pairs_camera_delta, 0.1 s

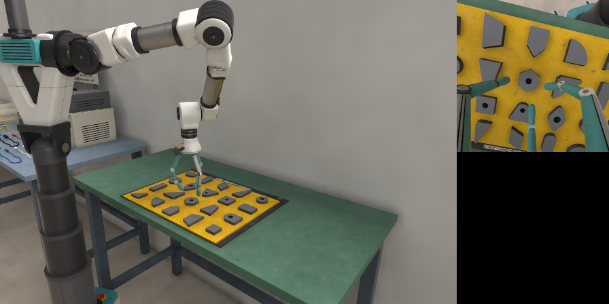R -143 137 1223, 0 95 31, -53 -26 80, 68, tips 0 -60 199, 28 17 199, -26 12 198. Base. Camera 572, 0 -95 -31

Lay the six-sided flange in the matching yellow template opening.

position x=+8 y=-46 z=-21 rotation rx=+0.3 ry=+0.0 rz=+0.2 grip=+45 thumb thumb_x=+0 thumb_y=-16 thumb_z=+1 index index_x=+24 index_y=+14 index_z=+1 middle middle_x=-26 middle_y=+18 middle_z=+1 | base forward=+0 left=+0 turn_left=+0.0
